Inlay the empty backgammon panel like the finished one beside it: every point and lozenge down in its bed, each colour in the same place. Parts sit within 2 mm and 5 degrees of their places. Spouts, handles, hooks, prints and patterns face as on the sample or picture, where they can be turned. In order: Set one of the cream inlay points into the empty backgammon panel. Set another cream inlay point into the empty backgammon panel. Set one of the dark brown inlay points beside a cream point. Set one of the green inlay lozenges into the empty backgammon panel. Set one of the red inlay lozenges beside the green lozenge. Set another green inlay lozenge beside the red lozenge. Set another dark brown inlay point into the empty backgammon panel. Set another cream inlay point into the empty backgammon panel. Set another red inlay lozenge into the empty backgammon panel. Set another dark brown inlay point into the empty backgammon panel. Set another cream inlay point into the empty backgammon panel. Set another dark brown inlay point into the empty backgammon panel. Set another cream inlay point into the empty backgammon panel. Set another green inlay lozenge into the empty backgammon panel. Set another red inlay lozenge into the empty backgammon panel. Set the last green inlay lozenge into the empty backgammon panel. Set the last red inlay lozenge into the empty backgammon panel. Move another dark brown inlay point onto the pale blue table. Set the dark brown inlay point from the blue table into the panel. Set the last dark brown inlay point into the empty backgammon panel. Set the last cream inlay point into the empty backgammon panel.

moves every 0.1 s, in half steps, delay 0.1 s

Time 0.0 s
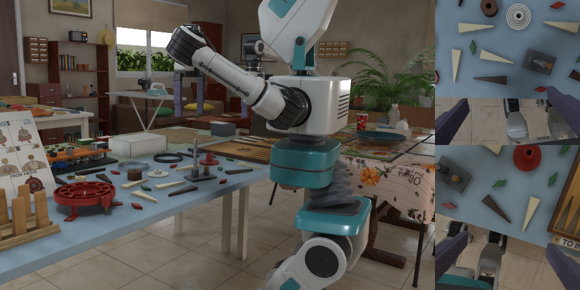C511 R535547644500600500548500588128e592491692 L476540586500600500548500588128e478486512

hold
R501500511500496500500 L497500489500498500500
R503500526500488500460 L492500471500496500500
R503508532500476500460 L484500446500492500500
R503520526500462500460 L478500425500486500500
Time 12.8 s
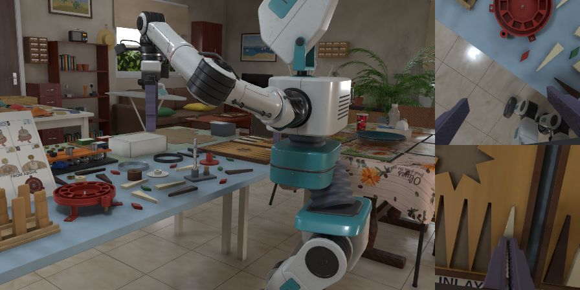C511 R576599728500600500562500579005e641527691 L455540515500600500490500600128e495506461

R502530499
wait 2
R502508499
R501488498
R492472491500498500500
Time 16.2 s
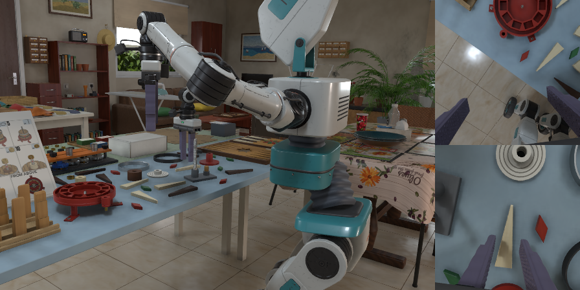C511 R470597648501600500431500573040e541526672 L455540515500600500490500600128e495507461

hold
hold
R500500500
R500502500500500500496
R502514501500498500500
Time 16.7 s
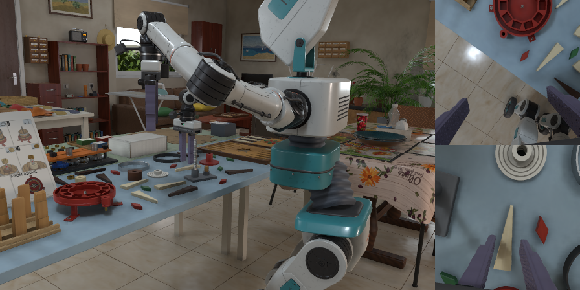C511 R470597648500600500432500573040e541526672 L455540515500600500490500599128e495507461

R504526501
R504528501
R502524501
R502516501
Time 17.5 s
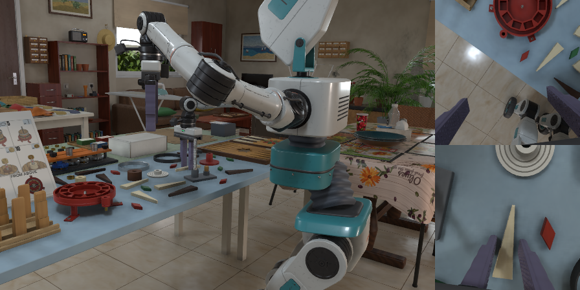C511 R471604648500600500431500572036e541530672 L455540515500600500490500599128e495507461

hold
hold
hold
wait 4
R500480500500504500500
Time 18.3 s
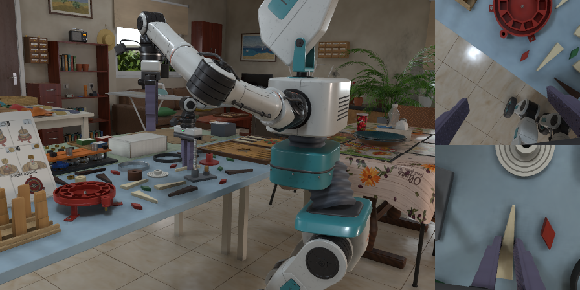C511 R471604648500600500431500572021e541530672 L455540515500600500490500599128e495507461

R502456501500508500500
R510430507500514500500
R519418514500522500500e517456519
R542432528500528500500e533460536
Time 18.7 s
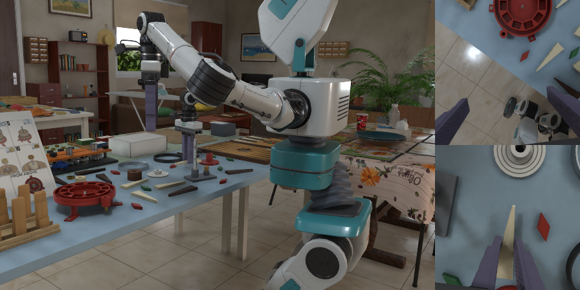C511 R472593649500600500437500578021e544523675 L455540515500600500490500599128e495506461

R563456543501530498500e558474554
R576480553499530498500e572492562
R582492556499532498500e577496559
R584500557499532498500
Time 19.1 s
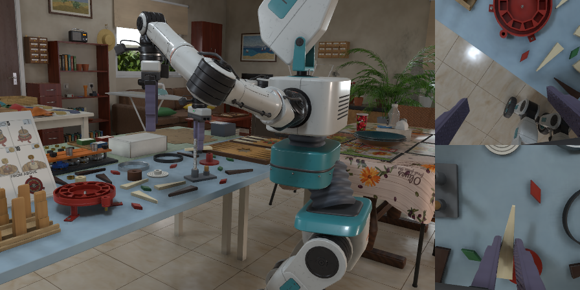C511 R486584659499600500457500590021e559520688 L455540515500600500490500599128e495506461

R584500557501532498500
R584502557501532498500
R583500559500532500500
R583500559498532499500
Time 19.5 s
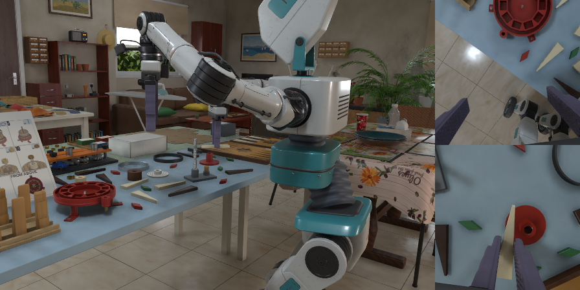C511 R505584671499600500481500598021e579521697 L455540515500600500490500599128e495506461

R584500557499530498500e590500521
R582502556501530498500e587498514
R582500556501532498500
R584500557501532498500
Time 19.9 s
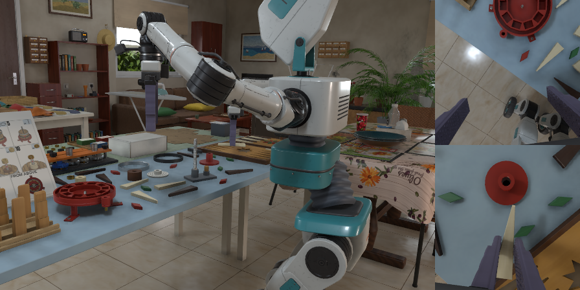C511 R523585684499600500504500600021e599522701 L455540515500600500490500599128e495506461

R584500557501532498500
R582502556501532498500
R581506558501532498500
R582510556500532500500
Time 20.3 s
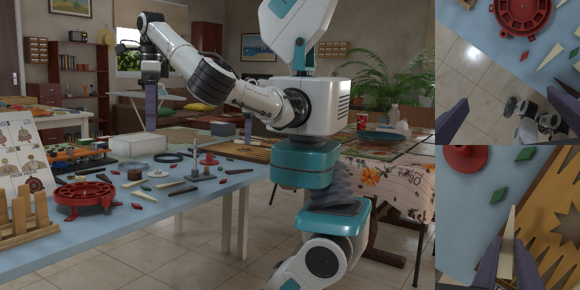C511 R539585695500600500526500597021e614523700 L455540515500600500490500599128e495506461

R582516556500530500500
R578528555501530498500
R571538549501530498500
R552544536500526500500
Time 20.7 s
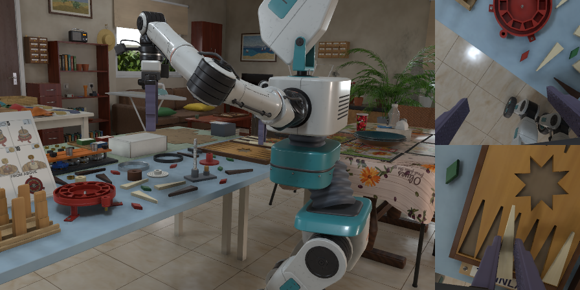C511 R559590709500600500551500586021e634526694 L455540515500600500490500599128e495506461

R531544521500520500500
R514532510501512498500
R503520503
R500508500502502501500
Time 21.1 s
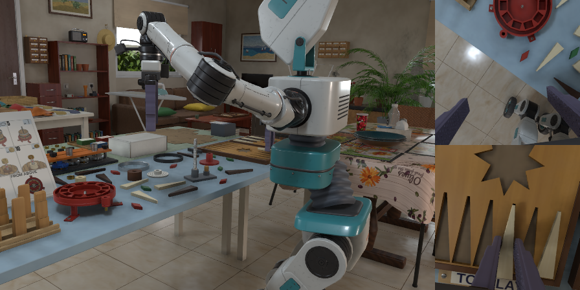C511 R565598713500600500561500579021e637527693 L455540515500600500490500599128e495506461

R500502500
hold
hold
R498504499498500499500
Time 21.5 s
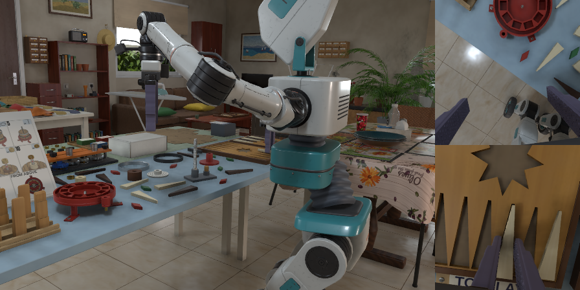C511 R565599713500600500562500578021e638527693 L455540515500600500490500599128e495506461

R496506499
R498506501
R501502502
R502502501
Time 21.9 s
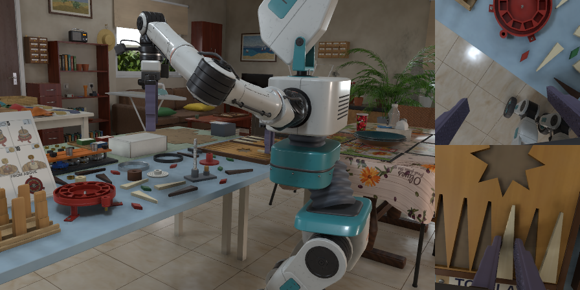C511 R565600713500600499562500578021e637527693 L455540515500600500490500599128e495506461

R501502498
hold
R500502500500500500510
R500502500500500500505
hold
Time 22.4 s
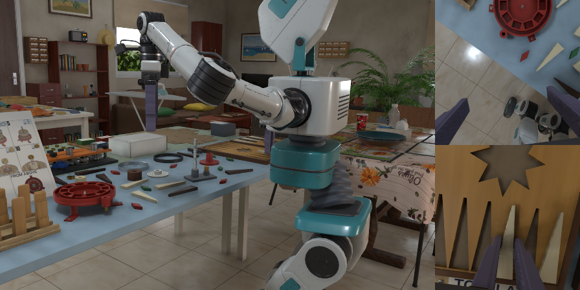C511 R565600713500600500562500578021e637527693 L455540515500600500490500599128e495506461

hold
hold
hold
R500498500
R498488501
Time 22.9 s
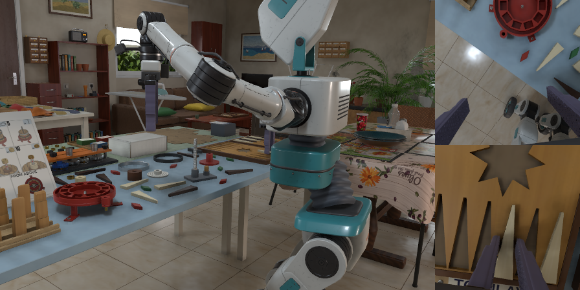C511 R565600713500600500562500578026e637527693 L455540515500600500490500599128e495506461

R495476503
R497482503
R499494502
hold
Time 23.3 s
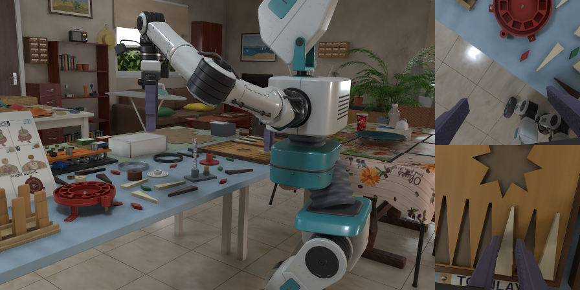C511 R565597713500600500562500578026e637527693 L455540515500600500490500599128e495506461

hold
R500500500500500500481
hold
hold
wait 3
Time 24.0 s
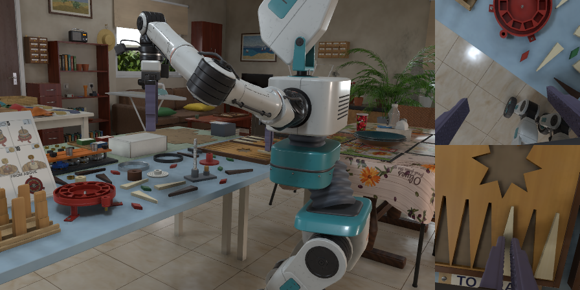C511 R565597714500600500562500578005e637527693 L455540515500600500490500599128e495506461

hold
R500506500
R500512500
R501518498
R501522498
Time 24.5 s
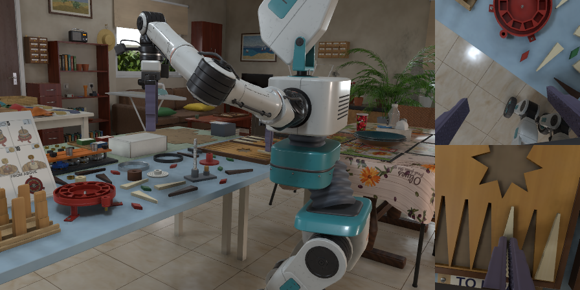C511 R565598714500600500562500578005e637527693 L455540515500600500490500599128e495506461

R502526499
R501528498
hold
R501530498
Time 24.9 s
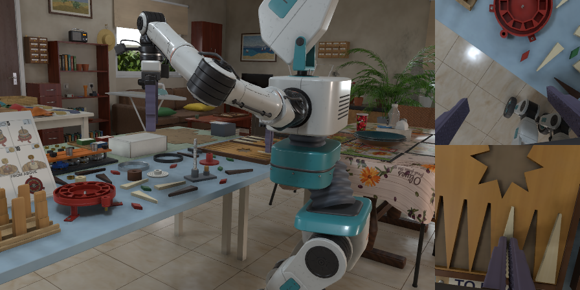C511 R565599713500600501562500578005e637527693 L455540515500600500490500600128e495506461

hold
hold
R502508499
R501488498
R495472488500496500500
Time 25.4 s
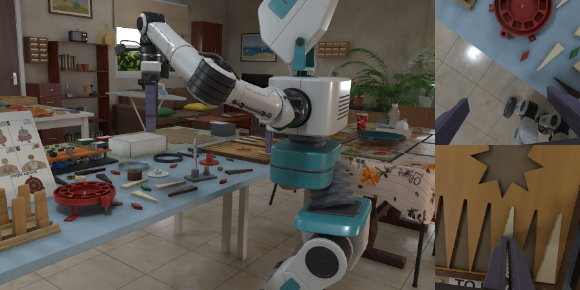C511 R565599713500600500562500578005e636527693 L455540516500600500490500599128e495507461

R488462476502490501535
R472466451500482500500
R459474426500474500500
R452480412500468500500
